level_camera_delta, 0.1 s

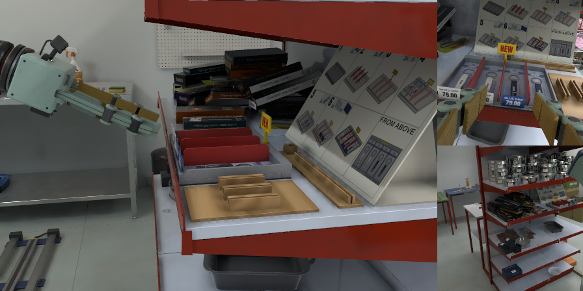R -144 187 773, 89 43 15, 17 0 -99, 80. Base. Camera 599, 0 29 96, 100 0 0

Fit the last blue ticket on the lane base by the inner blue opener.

R464493503498499511510 B500500500
